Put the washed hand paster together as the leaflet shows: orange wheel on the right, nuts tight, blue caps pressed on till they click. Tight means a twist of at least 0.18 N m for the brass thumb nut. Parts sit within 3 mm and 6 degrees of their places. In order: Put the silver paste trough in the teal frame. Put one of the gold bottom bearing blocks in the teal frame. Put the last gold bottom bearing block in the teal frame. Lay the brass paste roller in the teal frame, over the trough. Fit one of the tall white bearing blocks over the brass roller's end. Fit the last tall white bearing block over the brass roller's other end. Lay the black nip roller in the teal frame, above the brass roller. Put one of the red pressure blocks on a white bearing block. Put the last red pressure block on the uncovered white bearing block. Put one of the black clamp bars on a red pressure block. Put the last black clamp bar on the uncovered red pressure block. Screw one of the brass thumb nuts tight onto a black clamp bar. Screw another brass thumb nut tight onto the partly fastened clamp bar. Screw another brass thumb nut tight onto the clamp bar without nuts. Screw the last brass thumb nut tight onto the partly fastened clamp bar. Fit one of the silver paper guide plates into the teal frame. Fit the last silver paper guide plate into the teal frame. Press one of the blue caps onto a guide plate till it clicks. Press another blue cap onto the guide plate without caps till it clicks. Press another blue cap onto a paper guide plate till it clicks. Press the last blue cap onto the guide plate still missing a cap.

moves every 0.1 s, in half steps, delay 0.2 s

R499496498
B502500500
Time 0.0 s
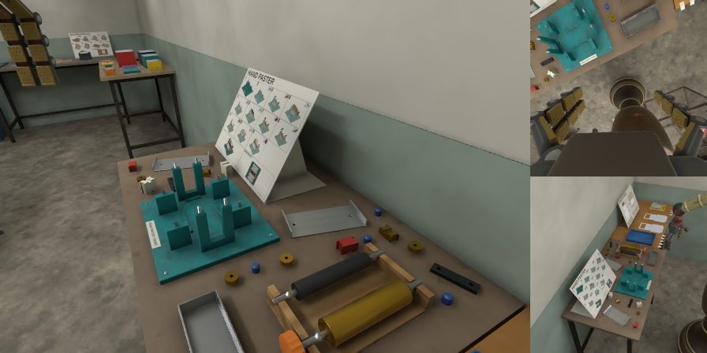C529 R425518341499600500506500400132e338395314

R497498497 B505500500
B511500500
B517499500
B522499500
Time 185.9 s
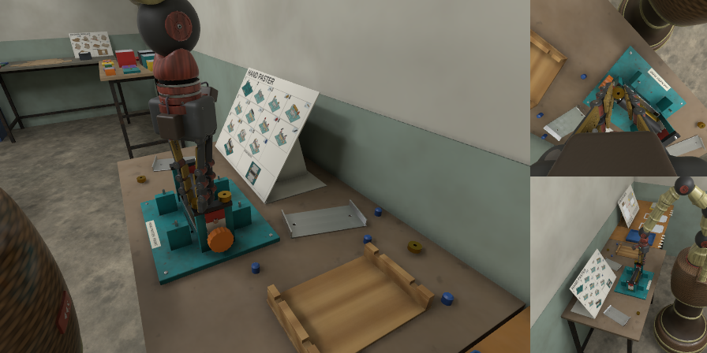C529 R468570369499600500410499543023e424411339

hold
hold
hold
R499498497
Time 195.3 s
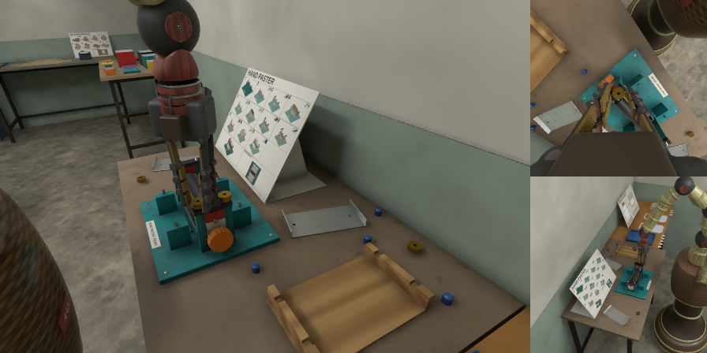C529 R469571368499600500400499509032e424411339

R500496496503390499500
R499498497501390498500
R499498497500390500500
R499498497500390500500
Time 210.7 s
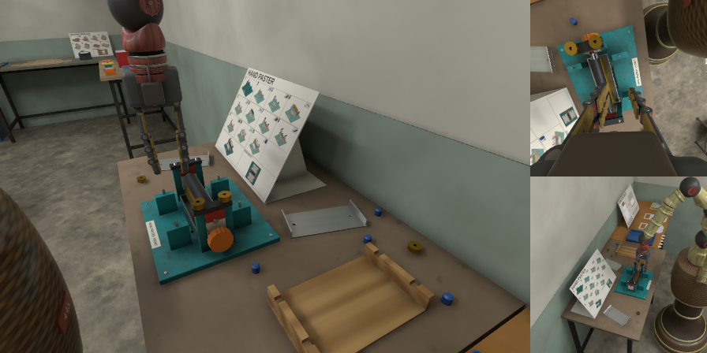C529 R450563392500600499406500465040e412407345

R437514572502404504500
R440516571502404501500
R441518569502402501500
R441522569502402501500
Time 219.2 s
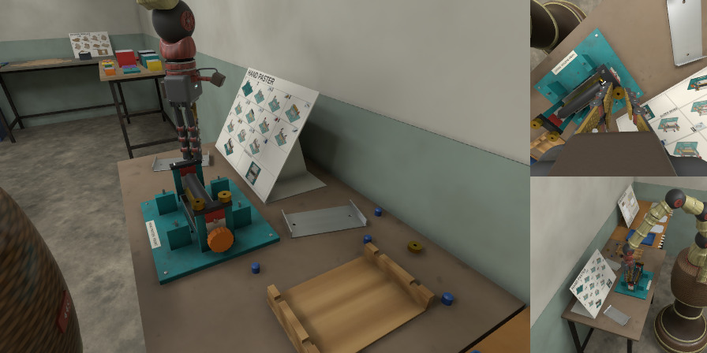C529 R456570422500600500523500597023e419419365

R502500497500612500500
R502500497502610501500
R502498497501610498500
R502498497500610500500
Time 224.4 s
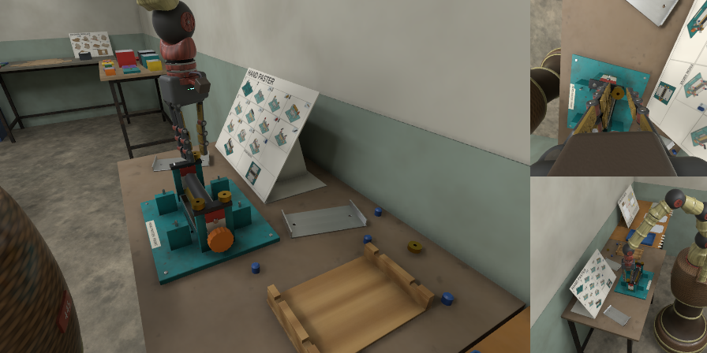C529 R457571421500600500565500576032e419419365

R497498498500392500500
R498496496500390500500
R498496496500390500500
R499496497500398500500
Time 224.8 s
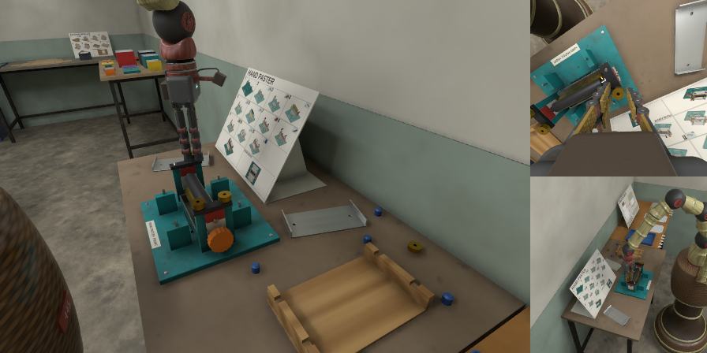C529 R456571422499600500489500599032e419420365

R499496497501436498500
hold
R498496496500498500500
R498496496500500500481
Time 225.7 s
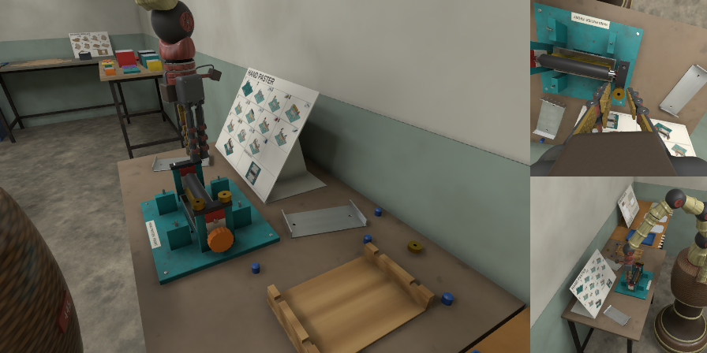C529 R456571421500600500435500576032e418419365

hold
hold
hold
hold
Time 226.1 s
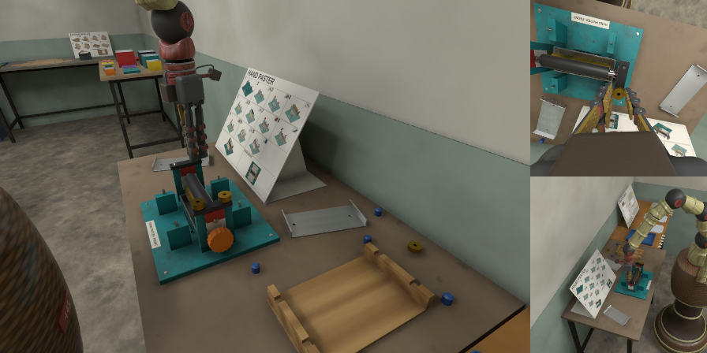C529 R456571421500600500435500576024e418419365

R499498497500508500500
R499498497500546500500
R500498500502586501500
R500498500502606501500
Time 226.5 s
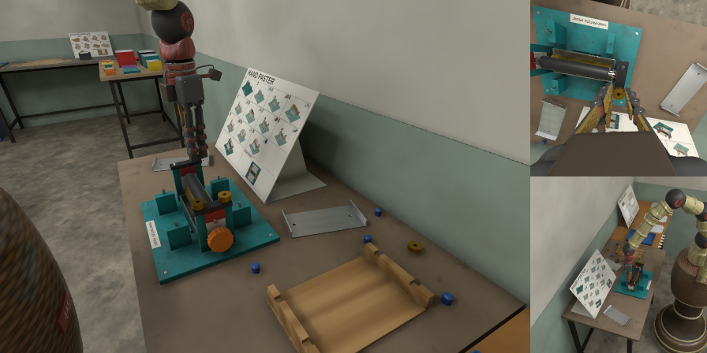C529 R456571421500600500440500580023e418419365

R501498498500610500500
R501498498502610501500
R503498499502608501500
R503498499500610500500
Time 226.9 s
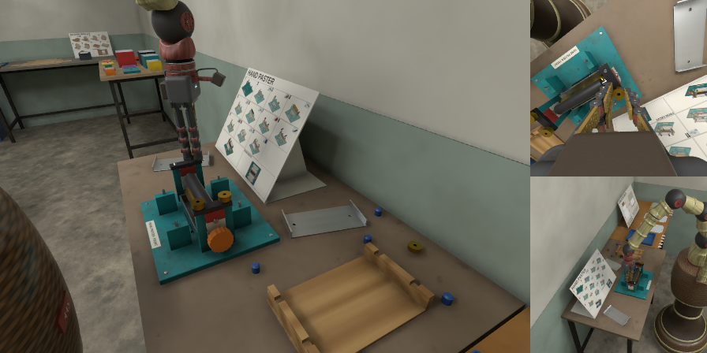C529 R456571421500600499514501599023e418420365

R504498498500610500500
R502498497501610498500
R502498497501610498500
R502498497500610500500
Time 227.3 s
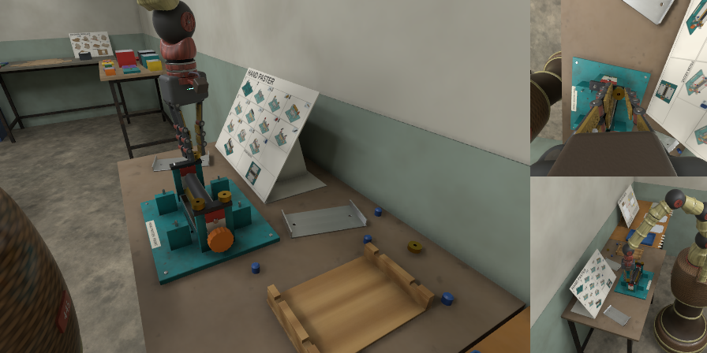C529 R456571422499600500582501557023e419420366

R503498495500610500500
R503498495501610498500
R503498495501610498500
R501498494500610500500
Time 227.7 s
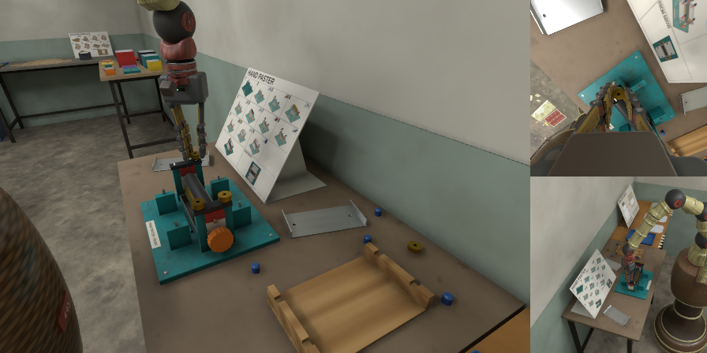C529 R457571422499600500598501478023e419420365

R501498494500610500500
R501498494501608498500
R500498493500608500500
R500498493500610500500
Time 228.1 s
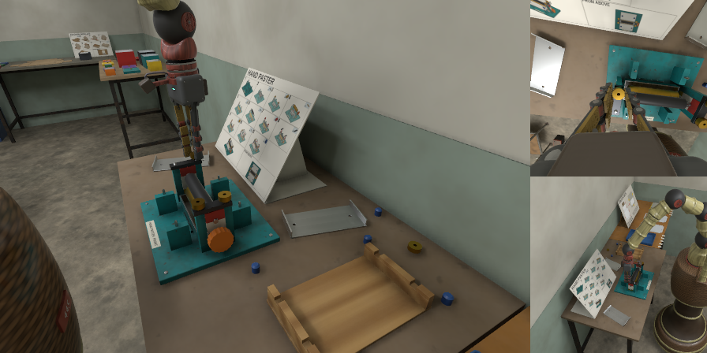C529 R457571421499600500551500414023e419420365

R500498493500610500500
R499498494500610500500
R499498494500610500500
R499498494500610500500
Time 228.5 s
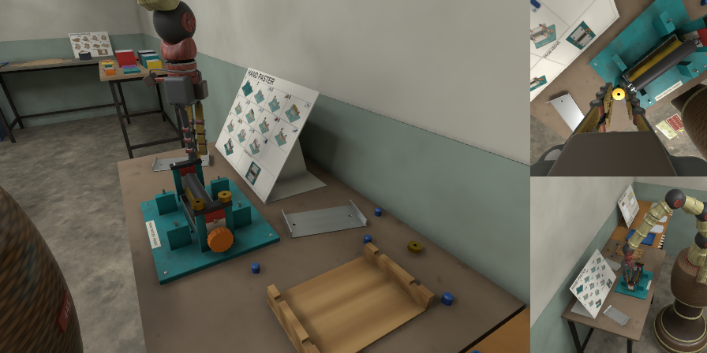C529 R457571421499600500472500404023e419420365

R499498494500610500500
R498498496500610500500
R498498496500610500500
R498498496500610500500
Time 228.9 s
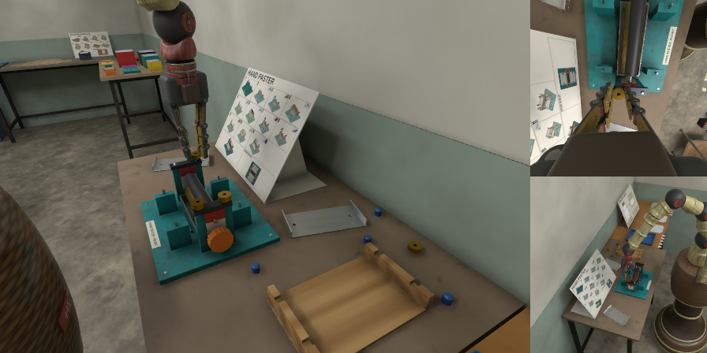C529 R457571421499600500410499456023e419420365

R498498496500602500510
R498498496500564500509
hold
R499498497500504500500
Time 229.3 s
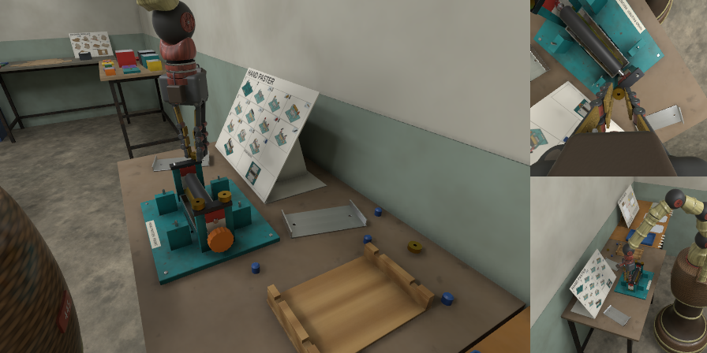C529 R456571421499600500405500530023e419420365

hold
hold
hold
hold
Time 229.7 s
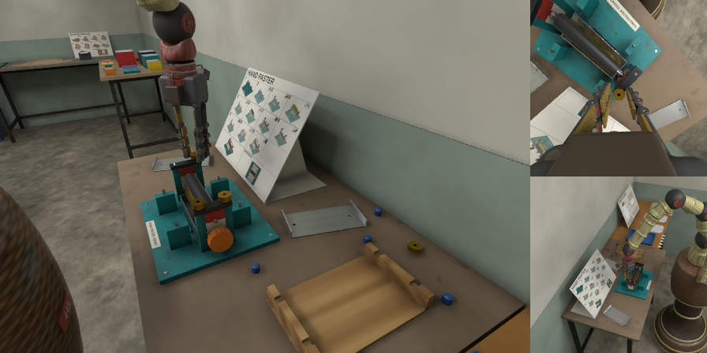C529 R456571421499600500406500534032e419420365

R499496497501454498500
R499496497500408500500
R498496496500390500500
R499496497500390500500
R499496497500390500500
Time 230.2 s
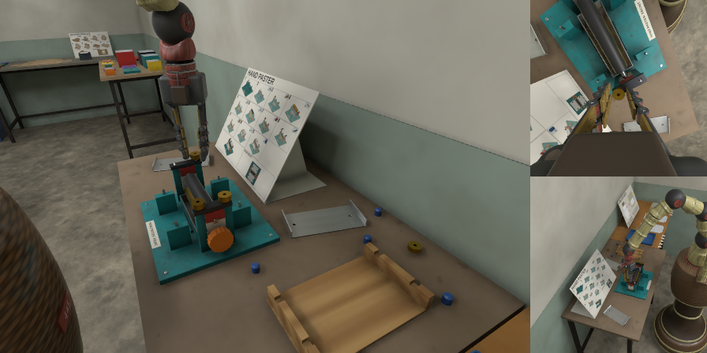C529 R456571421500600500400500491032e419420365

R501496498500390500500
R501496498500392500500
R499496497500392500500
R499496497500390500500
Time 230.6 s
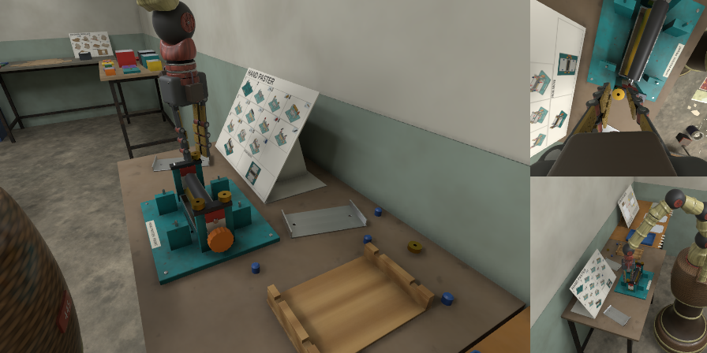C529 R457571421500600500439500421032e419420365

R499496497500390500500
R501496498500390500500
R501496498500390500500
R500498500500392500500
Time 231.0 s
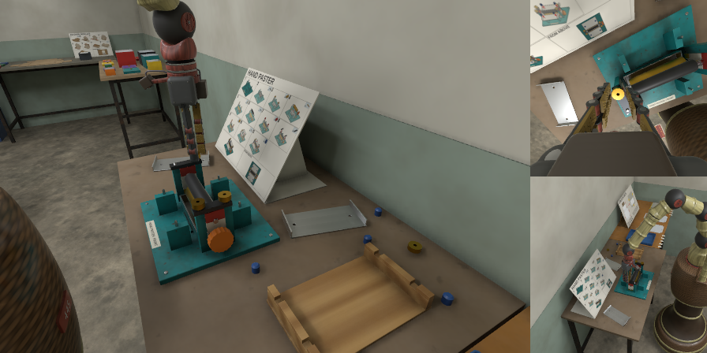C529 R457571421500600500517500401032e419420365

R498498499500392500500
R498496499501390498500
R499496497501390498500
R499496497500390500500
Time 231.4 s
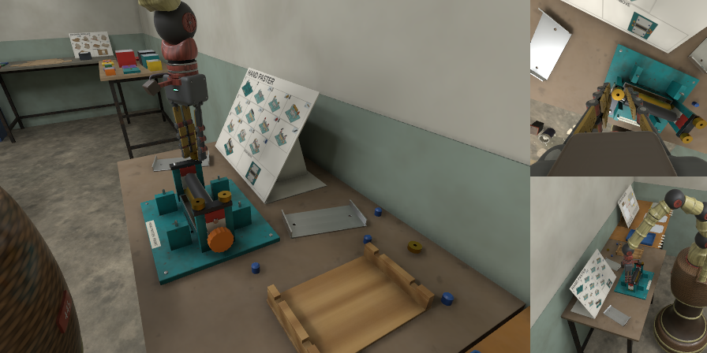C529 R457571422499600500583500445032e419420366

R498496499500390500500
R498496499500390500500
R497498498500390500500
R497498498501392498500
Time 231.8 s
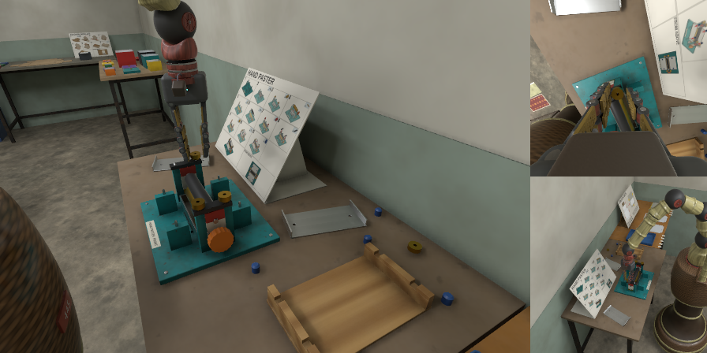C529 R457571422499600500597501524032e419420365

R497496498501392498500
R497496498500390500500
R498496499500390500500
R499496497500390500500
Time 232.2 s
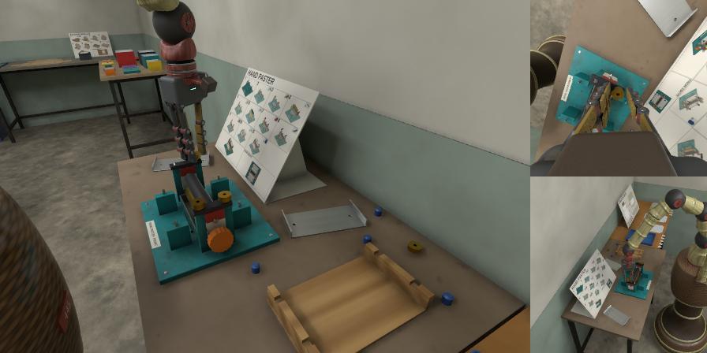C529 R456571422500600500549500587032e419420365

R498496496501390498500
R498496496501390498500
R498496496500398500500
R499496497500438500500
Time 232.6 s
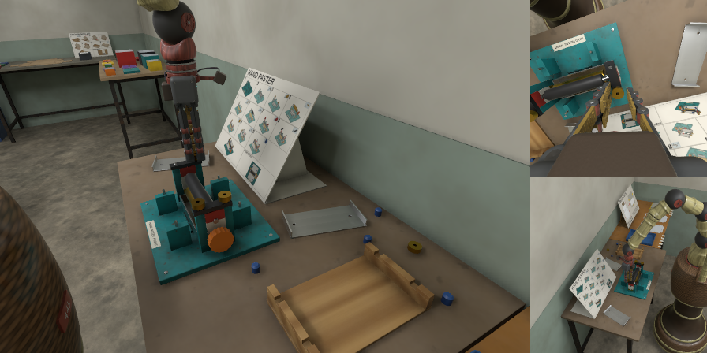C529 R456571422500600500469500595032e419420365

R499496497500478500500
hold
R498496499500500500481
hold
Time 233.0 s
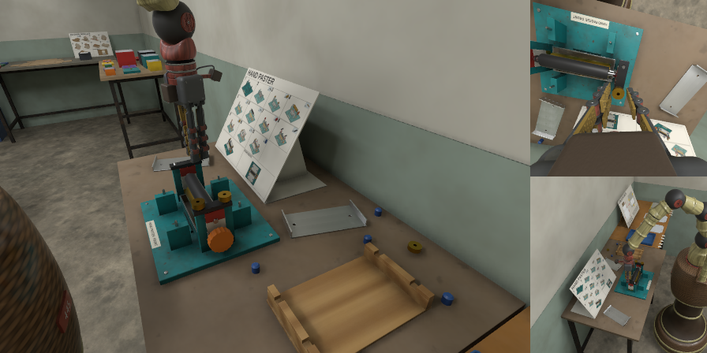C529 R456571422499600500435500576032e419420365

hold
hold
hold
hold
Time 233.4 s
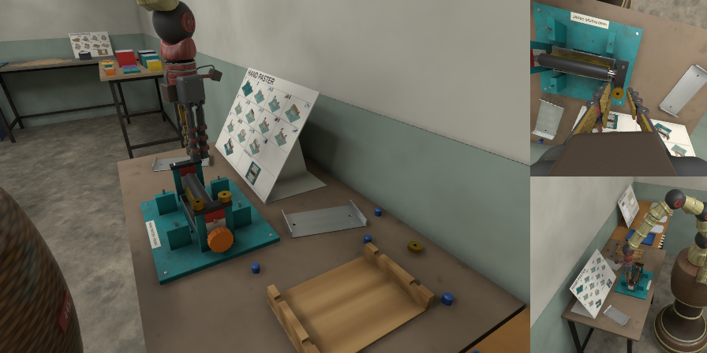C529 R456571422499600500435500576030e419420365

hold
hold
hold
hold
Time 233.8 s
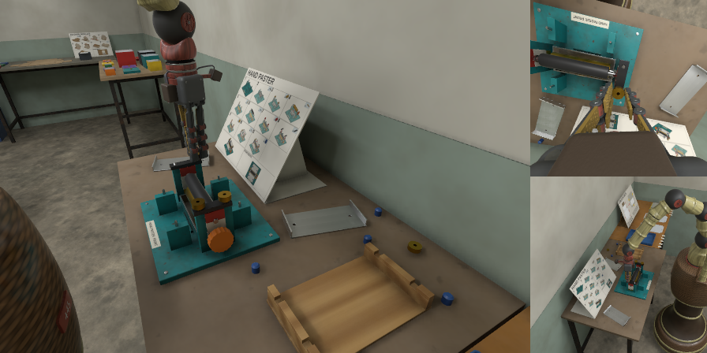C529 R456571422499600500435500576023e419420365

R498496499501508498500
R498496499500546500500
R498496499500586500500
R498496499500606500500
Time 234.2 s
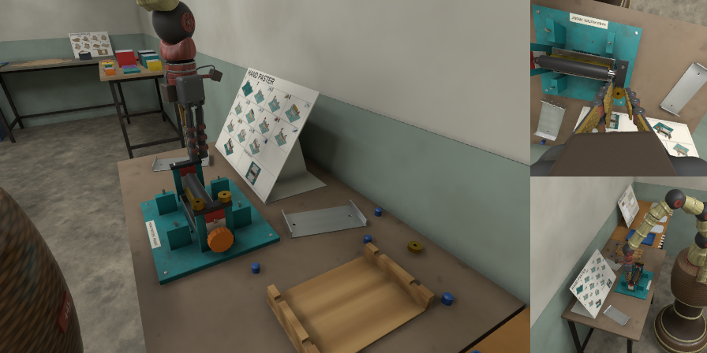C529 R456571422500600500440500580022e418420365

R498496499500612500500
R500496500500612500500
R500496500500610500500
R500496500501610498500
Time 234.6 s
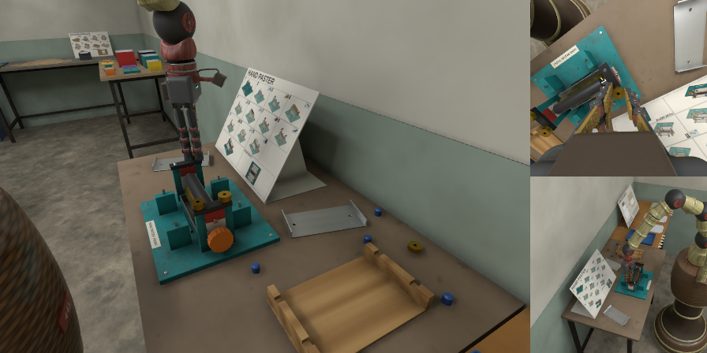C529 R457571422500600499514501599022e419420366

R500496500501612498500
R500496500502612501500
R500496500502610501500
R500496500503610499500
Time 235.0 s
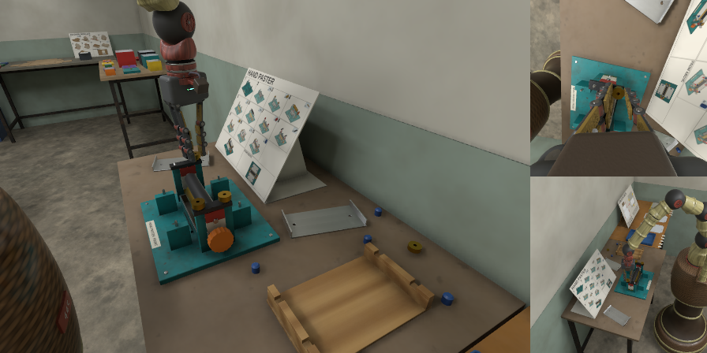C529 R457571421500600499582501557022e419420366

R500496500503612499500
R500496500503612499500
R500496500503610499500
R502496501501610498500
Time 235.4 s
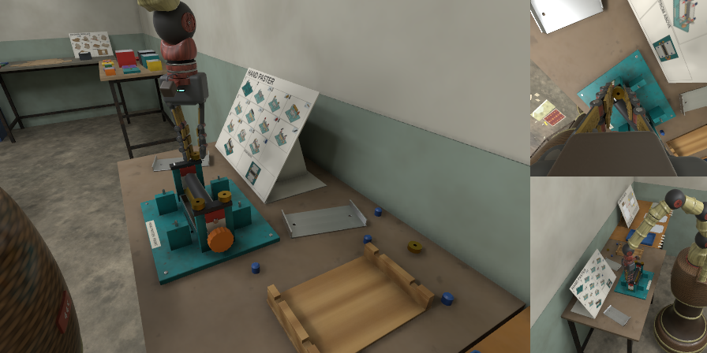C529 R457571421499600499598500479022e419420366

R503496499501612498500
R501496498501612498500
R501496498501610498500
R501496498501610498500
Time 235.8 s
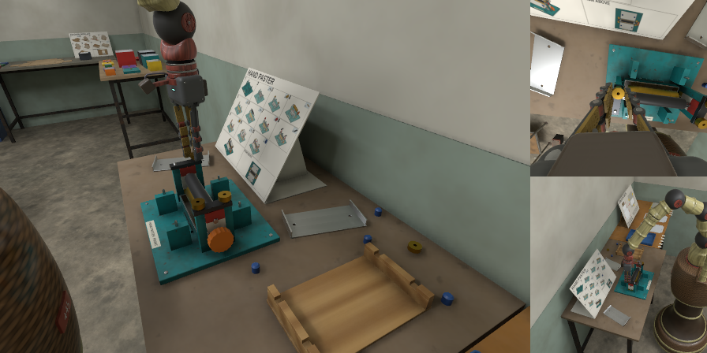C529 R456571421499600499551500414022e419420366

R501496498501612498500
R501496498501612498500
R501496498501610498500
R501496498501610498500
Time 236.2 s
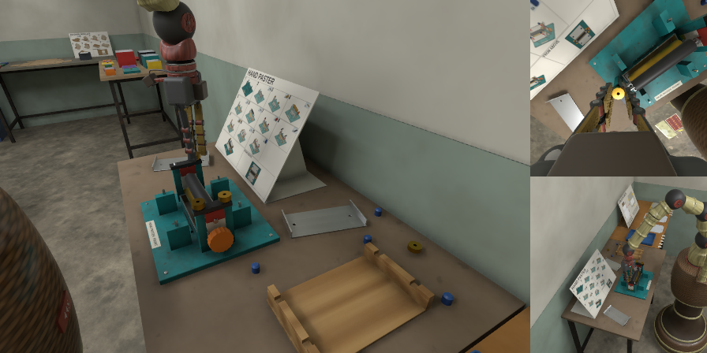C529 R456571421499600500472499404022e419420365

R501496498501612498500
R499496497501612498500
R499496497501610498500
R499496497500610500500
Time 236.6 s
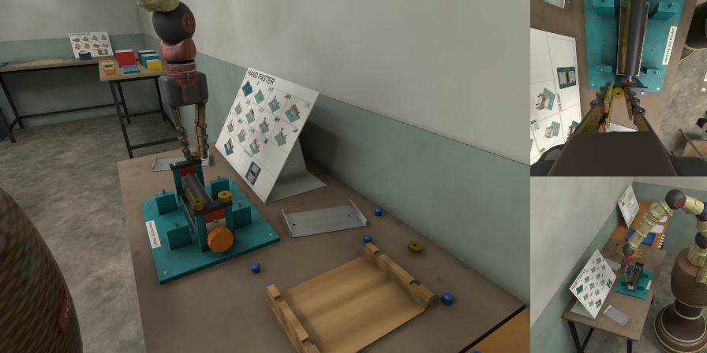C529 R456571421499600500411499455022e419420365

R499496497500602500510
R499496497500564500509
R499496497500524500500
hold
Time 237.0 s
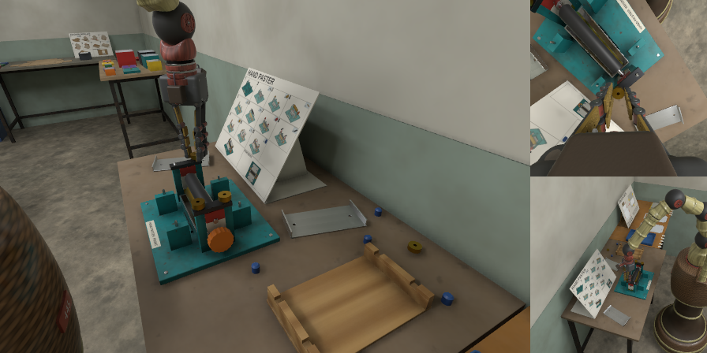C529 R456571422499600500404499529023e419420365

hold
hold
hold
hold
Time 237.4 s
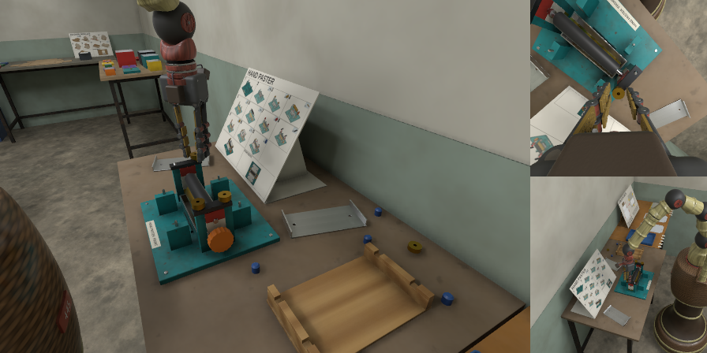C529 R456571421499600500406499534033e419420365

hold
hold
R499498497501454498500
R499498497501408498500
R498496496500392500500
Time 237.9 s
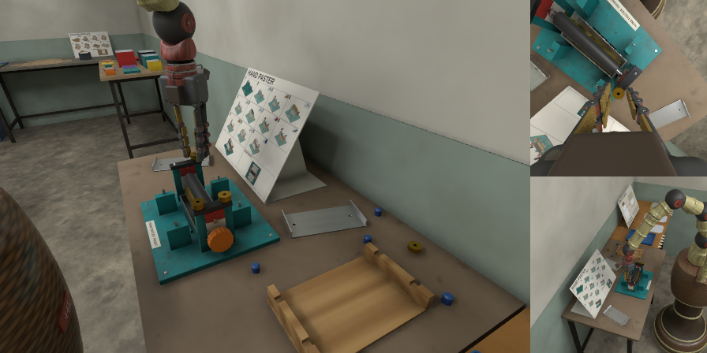C529 R456571421499600500405500530032e419420365

R499496497500392500500
R500496496500390500500
R500496496500390500500
R499496497500390500500
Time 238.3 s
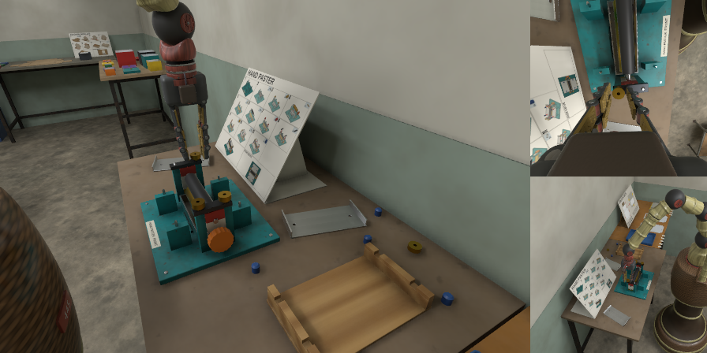C529 R456571421500600500412500452032e419420365

R501496498500390500500
R501496498498390499500
R501496498501392498500
R499498497500392500500
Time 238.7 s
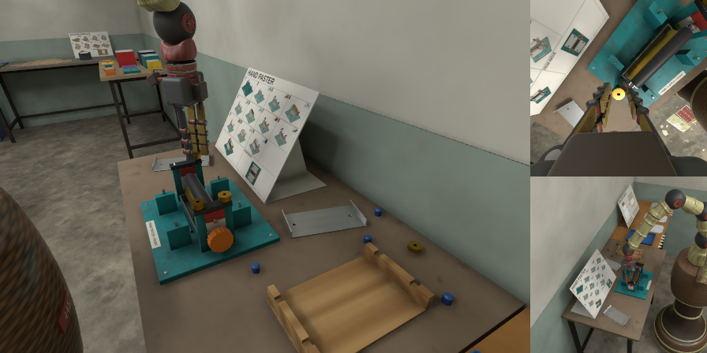C529 R457571421499600500476500403032e419420365

R499496497500390500500
R498496499500390500500
R498496499500390500500
R498498499500390500500
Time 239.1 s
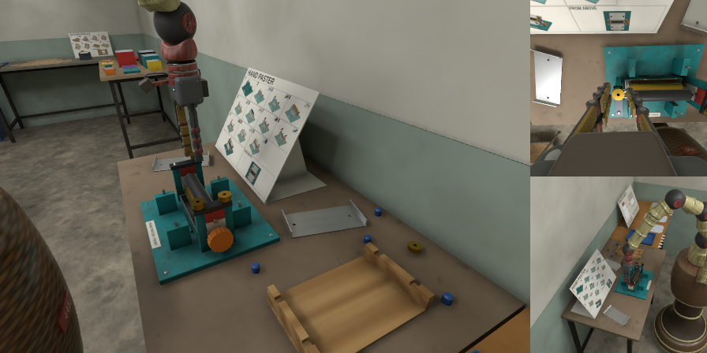C529 R457571422499600500555500416032e419420365

R498496499501392498500
R499496497501392498500
R499496497500390500500
R498498499500390500500
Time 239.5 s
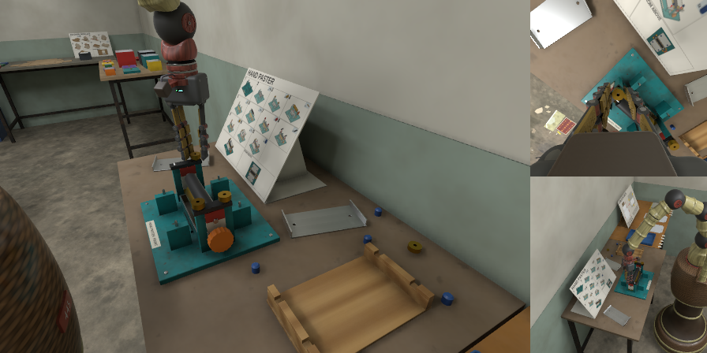C529 R457571422500600500599500483032e419420365

R498498499500390500500
R497496498501390498500
R497496498501390498500
R498496496500392500500
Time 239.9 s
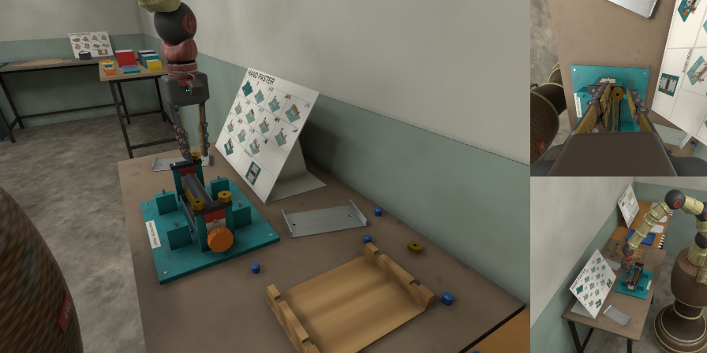C529 R457571422499600500579501561032e419420366

R499496497498392499500
R499496497501390498500
R497496498500390500500
R498496496500390500500
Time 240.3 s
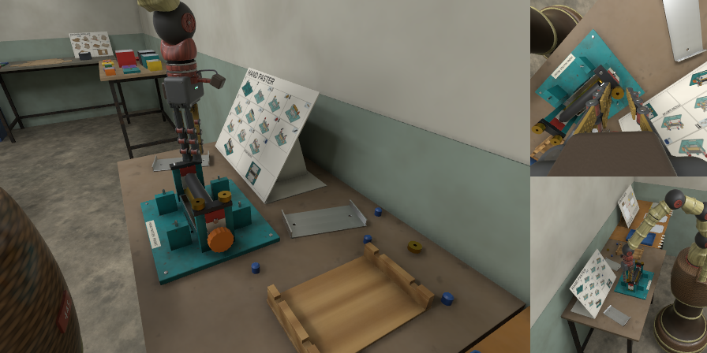C529 R457571422500600500510500600032e419420366

R498496496500398500500
R498498496500436500500
hold
hold
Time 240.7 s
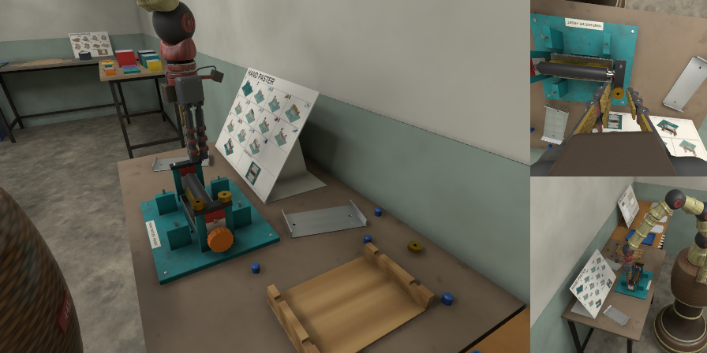C529 R456571422500600500438500579032e419420365

R499496497500500500481
hold
hold
hold
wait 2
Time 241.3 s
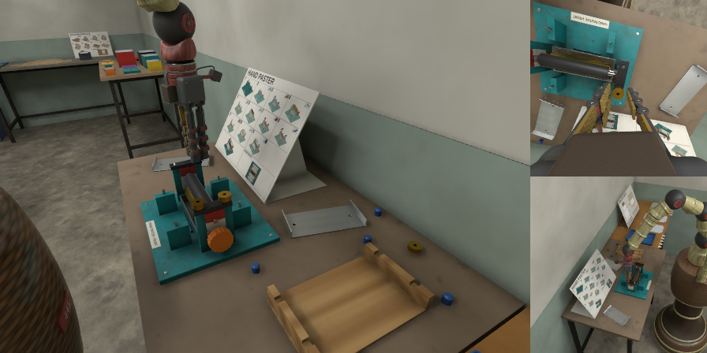C529 R456571422500600499435500576030e419420366

hold
hold
hold
hold
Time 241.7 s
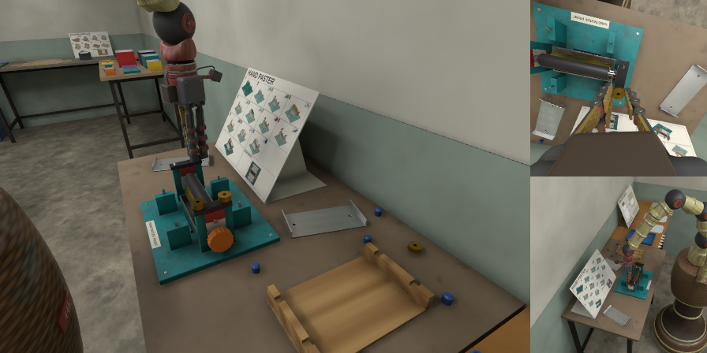C529 R456571422500600499435500576023e419420366

R498496499501508498500
R498496499501546498500
R498496499502586501500
R500496500502606501500
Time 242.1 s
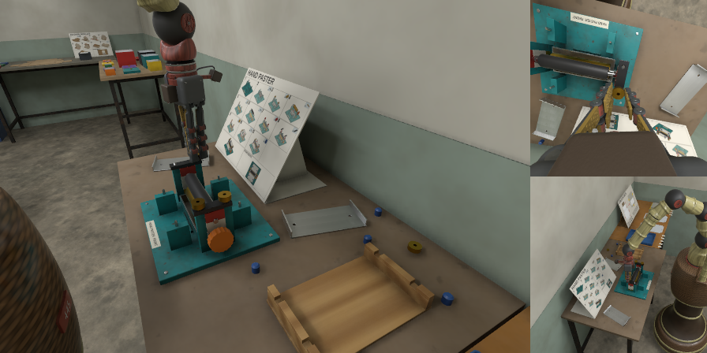C529 R456571422500600500437500578023e418420365

R500496500502610501500
R500496500502610501500
R500496500502610501500
R500496500502610501500
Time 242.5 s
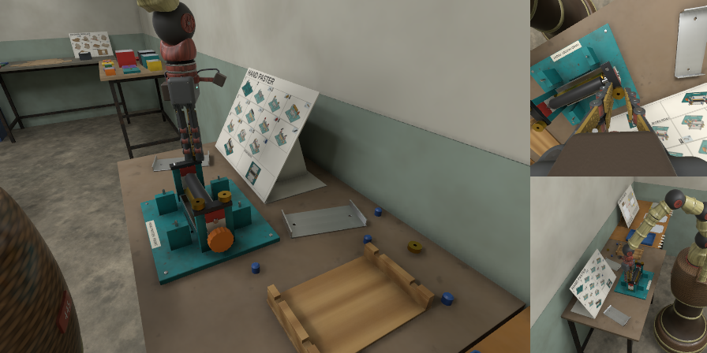C529 R456571422500600499504501600023e419420366

R500496500502610501500
R500496500501610498500
R500496500501610498500
R500496500503610499500
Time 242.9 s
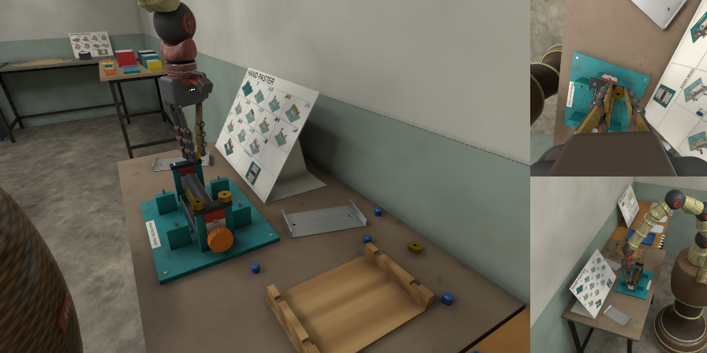C529 R457571421499600499576501565023e419420366

R500496500503610499500
R501496498503610499500
R501496498503610499500
R501496498503610499500
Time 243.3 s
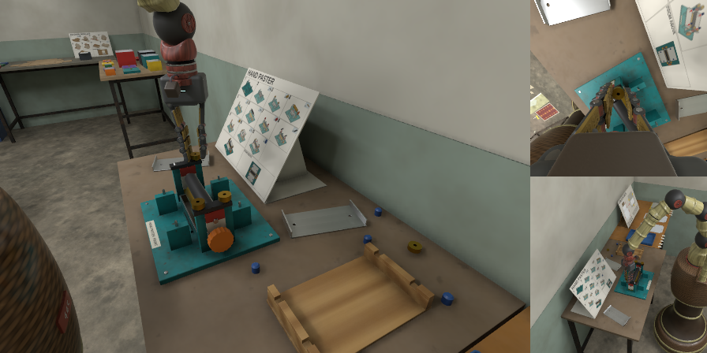C529 R457571421500600499599500489023e419420366

R501496498503610499500
R501496498500610500500
R501496498500610500500
R501496498501610498500
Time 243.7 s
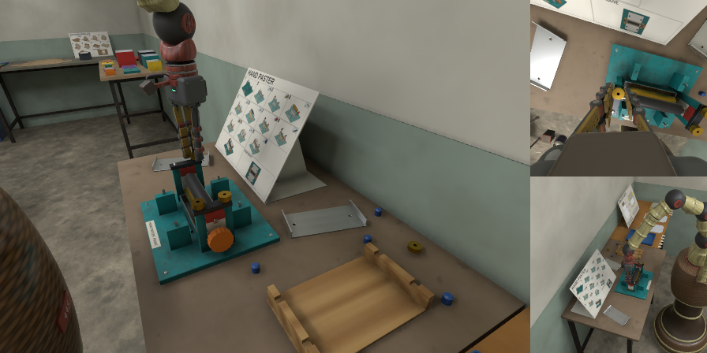C529 R457571421500600500560500420022e419420365

R501496498501610498500
R501496498501610498500
R501496498501610498500
R499496497501610498500
